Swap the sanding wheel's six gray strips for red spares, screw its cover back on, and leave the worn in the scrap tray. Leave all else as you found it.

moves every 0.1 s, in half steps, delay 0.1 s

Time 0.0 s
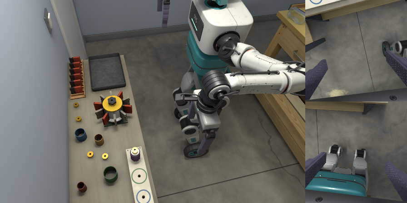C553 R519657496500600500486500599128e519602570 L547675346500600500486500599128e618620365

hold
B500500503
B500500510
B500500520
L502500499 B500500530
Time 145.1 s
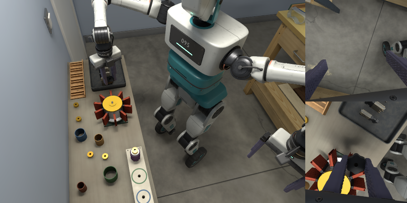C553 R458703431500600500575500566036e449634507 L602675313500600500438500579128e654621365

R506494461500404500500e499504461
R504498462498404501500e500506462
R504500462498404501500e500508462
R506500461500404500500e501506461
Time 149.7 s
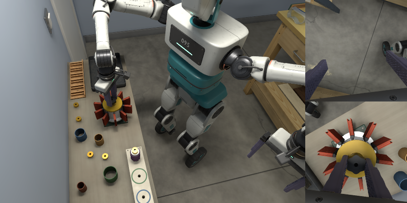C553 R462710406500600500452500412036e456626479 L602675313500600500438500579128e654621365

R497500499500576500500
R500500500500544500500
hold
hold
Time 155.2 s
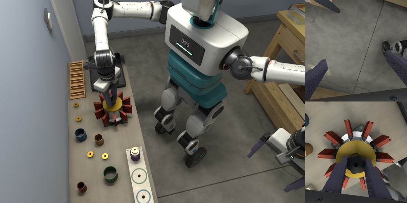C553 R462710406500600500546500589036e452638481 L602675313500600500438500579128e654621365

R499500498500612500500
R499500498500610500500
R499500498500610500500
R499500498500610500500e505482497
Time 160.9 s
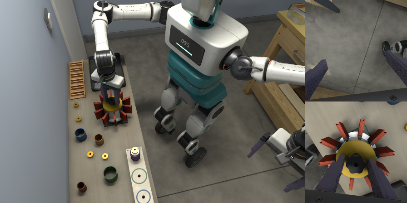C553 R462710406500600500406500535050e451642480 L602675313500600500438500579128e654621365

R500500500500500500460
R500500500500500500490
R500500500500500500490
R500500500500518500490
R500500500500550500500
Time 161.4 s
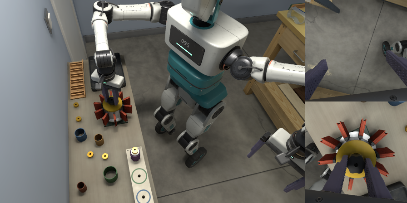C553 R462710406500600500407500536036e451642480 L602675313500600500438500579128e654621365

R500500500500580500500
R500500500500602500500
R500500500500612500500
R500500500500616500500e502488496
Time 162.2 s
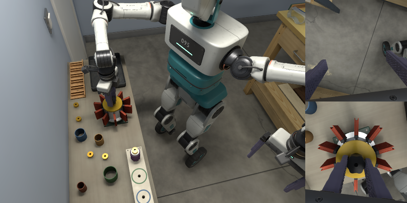C553 R462710406500600500522500598036e451639480 L602675313500600500438501579128e654621365

R499500498500618500500
R499500498500618500500
R499500498500618500500
R499500498500618500500e504482500
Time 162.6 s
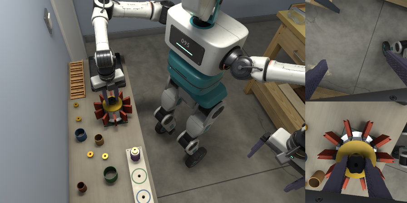C553 R462710406500600500594500534036e452637480 L602675313500600500438500579128e654621365

R499500498500618500500
R499500498500618500500
R499500498500618500500
R499500498500618500500
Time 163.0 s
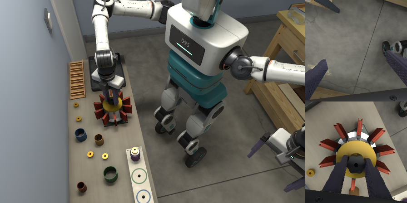C553 R462710406500600500585500448036e453634480 L602675313500600500438500579128e654621365

R499500498500618500500
R499500498500618500500e508478497
R499500498500618500500
R497500499500618500500
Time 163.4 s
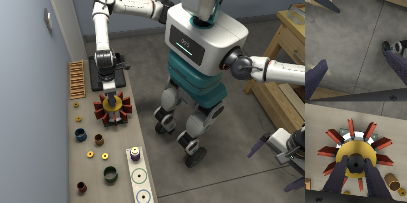C553 R462710406500600500513500401036e454630480 L602675313500600500438500579128e654621365

R497500499500618500500
R497500499500618500500
R497500499500610500500
R497500499500592500500
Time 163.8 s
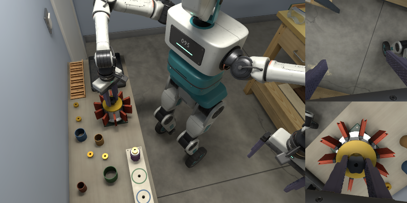C553 R462710406500600500431500428036e455627479 L602675313500600500438500579128e654621365

R498500501500564500500
R498500501500530500500
hold
hold
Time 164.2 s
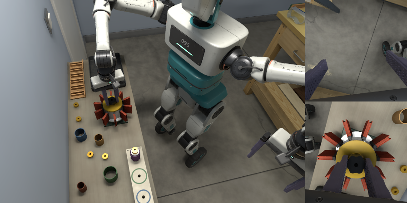C553 R462710406500600500409500459036e456625479 L602675313500600500438500579128e654621365

R498500501500500500514
hold
hold
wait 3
R502500499500494500500
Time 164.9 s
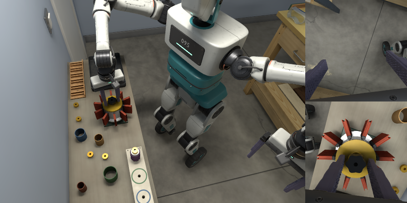C553 R462710406500600500409500459050e456625479 L602675313500600500438500579128e654621365

R502500499500466500500
R500502500500436500500
R500502500500410500500
R500500500500390500500e494514502
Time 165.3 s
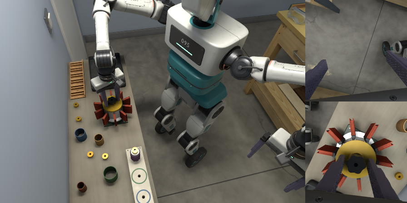C553 R462710406500600500417500444050e456626479 L602675313500600500438500579128e654621365

R500500500500384500500
R500500500500382500500
R500500500500382500500
R500500500500382500500
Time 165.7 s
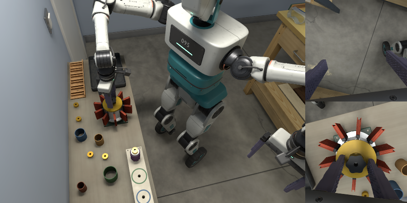C553 R462710406500600500496500400050e454630479 L602675313500600500438500579128e654621365

R500500500500382500500e497510502
R500500500500382500500
R500500500500382500500
R500500500500384500500
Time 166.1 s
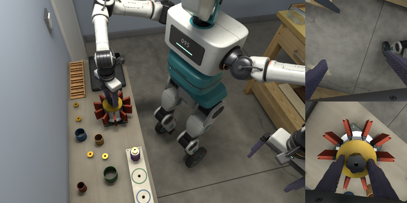C553 R462710406500600500576500434050e453633480 L602675313500600500438500579128e654621365

R500500500500384500500
R500500500499382498500
R500500500499382498500e497510502
R500500500500382500500
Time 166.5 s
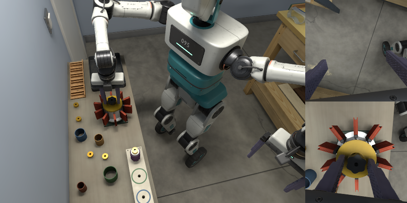C553 R462710406500600500598500517050e452637480 L602675313500600500438500579128e654621365

R500500500500382500500
R500500500500382500500
R500500500500382500500
R500500500500382500500e500502500
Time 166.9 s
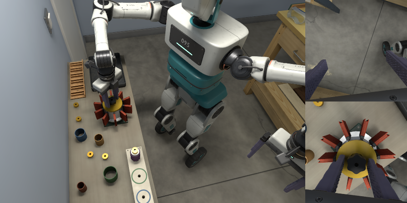C553 R462710406500600500548500588050e452639480 L602675313500600500438500579128e654621365

R500500500500384500500
R500500500500384500500
R500502500500382500500
R500500500500384500500
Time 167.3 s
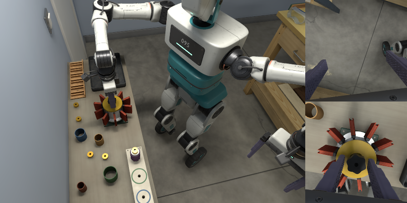C553 R462710406500600500462500592050e451641480 L602675313500600500438500579128e654621365

R500500500500400500500
R500500500500422500460
R500500500500454500460
R500500500501484502460
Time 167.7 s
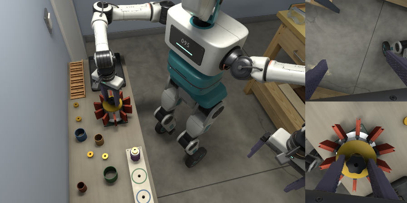C553 R462710406500600500409500542050e451643480 L602675313500600500438500579128e654621365

hold
R500500500500500500464
hold
R500500500500506500500
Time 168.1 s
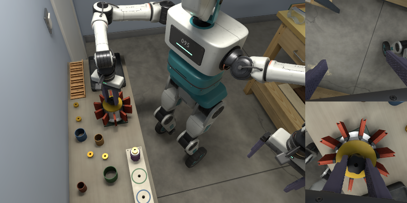C553 R462710406500600500406500535036e451643480 L602675313500600500438500579128e654621365

R500500500500534500500
R500500500500564500500e502488499
R500500500500590500500
R500500500500608500500
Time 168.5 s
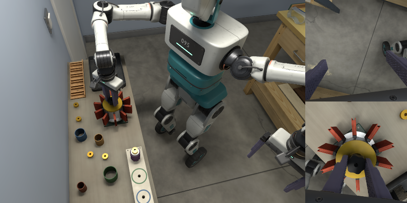C553 R462710406500600500423500564036e451642480 L602675313500600500438500579128e654621365

R500500500500616500500
R500500500500618500500
R500500500500618500500
R500500500500618500500e503484498
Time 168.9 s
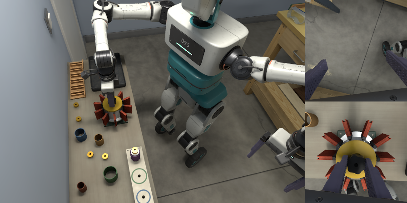C553 R462711406500600500489500599036e451641480 L602675313500600500438500579128e654621365

R499500498500618500500
R499500498500618500500
R499500498500618500500
R499500498500618500500
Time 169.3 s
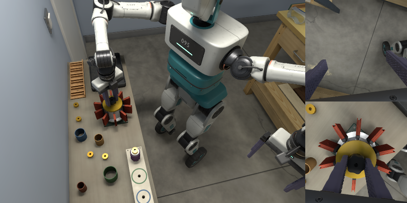C553 R462711406500600500578500563036e452638481 L602675313500600500438500579128e654621365

R499500498500618500500
R499500498500618500500e505482497
R499500498500618500500
R499500498500618500500
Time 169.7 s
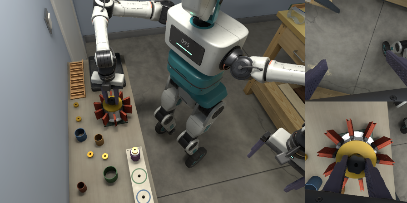C553 R462711406500600500599500490036e452635480 L602675313500600500438500579128e654621365

R499500498500618500500
R499500498500618500500
R499500498500618500500e507482496
R499500498500618500500
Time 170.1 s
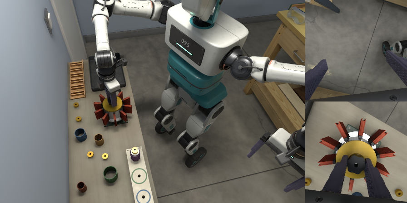C553 R462711406500600500545500410036e453633480 L602675313500600500438500579128e654621365

R497500499500618500500
R497500499500618500500
R497500499500618500500
R497500499500614500500
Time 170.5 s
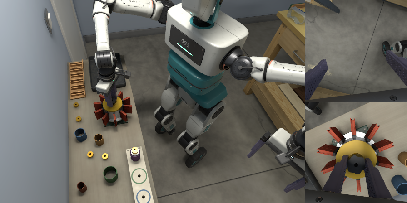C553 R462711406500600500458500409036e455629479 L602675313500600500438500579128e654621365

R497500499500600500500e510478496
R497500499500580500500
R498500501500546500500
R498500501500516500500
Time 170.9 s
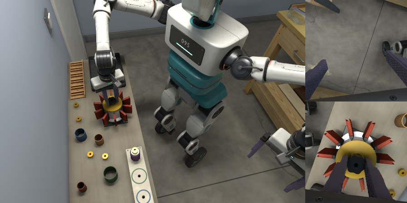C553 R462711406500600500410500456036e456625478 L602675313500600500438500579128e654621365

hold
hold
R498500501500498500514
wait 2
R498500501500500500500
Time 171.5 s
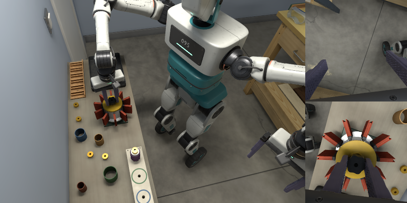C553 R462711406500600500409500458037e457625478 L602675313500600500438500579128e654621365

R500500500
hold
R502500499500482500500
R500500500500454500500
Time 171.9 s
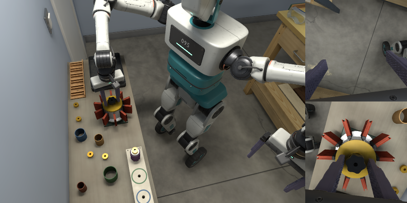C553 R462711406500600500409500458050e456625479 L602675313500600500438500579128e654621365

R500500500500426500500
R500502500500404500500
R500500500500392500500
R500500500500390500500
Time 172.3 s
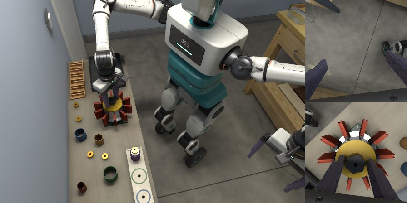C553 R462711406500600500451500413050e455628479 L602675313500600500438500579128e654621365

R500500500500390500500
R500500500500388500500
R500500500500388500500e497508502
R500502500500390500500
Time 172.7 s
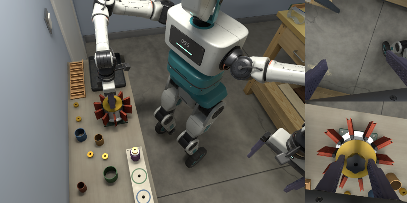C553 R462711406500600500532500405050e454632480 L602675313500600500438500579128e654621365

R500500500500390500500
R500500500500388500500
R500500500500388500500
R500500500500390500500
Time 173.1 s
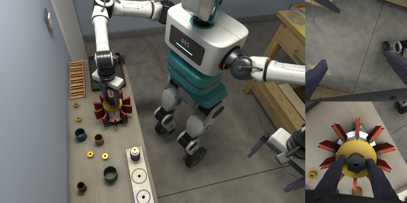C553 R462711406500600500592500461050e453634480 L602675313500600500438500579128e654621365

R500500500499390498500
R500500500500388500500e498506501
R500500500500388500500
R500500500500390500500
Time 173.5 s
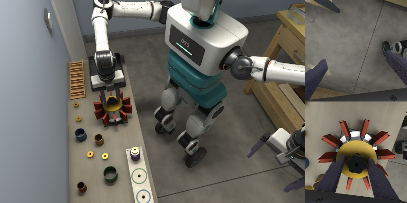C553 R462711406500600500590500543050e452637480 L602675313500600500438500579128e654621365

R500500500500398500500
R500500500500414500500
R500500500500440500460
R500500500500474500460
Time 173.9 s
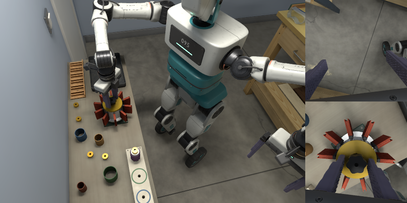C553 R462711406500600500541500591050e451639480 L602675313500600500438500579128e654621365

R500500500500494500460
hold
hold
R499500498500502500490
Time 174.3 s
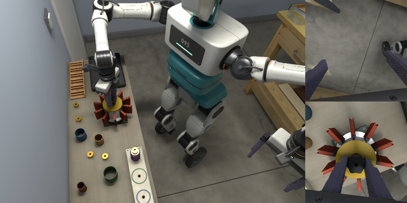C553 R462711406500600500534500594036e451640481 L602675313500600500438500579128e654621365

R499500498500516500490
R499500498500544500490
R499500498500570500500e503486498
R499500498500592500500
